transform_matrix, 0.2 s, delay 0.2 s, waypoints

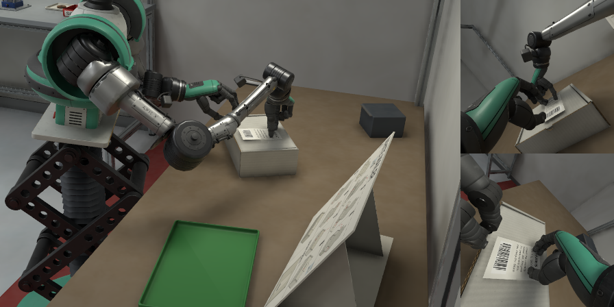R 510 26 94, 2 1 -100, 20 98 1, 34, tips 15 23 124, 24 72 125, 7 72 125, -10 40 66, -22 39 60. L 381 3 150, 65 8 -75, -75 -8 -66, 26, tips 15 -26 124, 24 -67 126, 6 -67 125, -10 -40 66, -21 -40 59. Base. Camera 294 -1463 748, 6 90 -44, 100 -5 4
right matrix: -0.979 0.201 0.018 0.510 0.201 0.980 0.008 0.026 -0.016 0.011 -1.000 0.094; gripper: 0.034; thumb: 0.015 0.023 0.124; index: 0.024 0.072 0.125; middle: 0.007 0.072 0.125; ring: -0.010 0.040 0.066; little: -0.022 0.039 0.060
left matrix: 0.115 -0.749 0.652 0.381 -0.993 -0.081 0.082 0.003 -0.009 -0.657 -0.753 0.150; gripper: 0.026; thumb: 0.015 -0.026 0.124; index: 0.024 -0.067 0.126; middle: 0.006 -0.067 0.125; ring: -0.010 -0.040 0.066; little: -0.021 -0.040 0.059
base: 0.000 0.000 0.000

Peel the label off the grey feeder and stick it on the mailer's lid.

right matrix: -0.980 0.200 0.004 0.510 0.200 0.980 -0.004 0.025 -0.005 -0.003 -1.000 0.081; thumb: 0.014 0.024 0.125; middle: 0.007 0.076 0.127; little: -0.021 0.039 0.060
left matrix: 0.112 -0.755 0.646 0.382 -0.994 -0.079 0.081 0.004 -0.010 -0.651 -0.759 0.151; thumb: 0.015 -0.026 0.125
base: 0.000 0.000 0.001
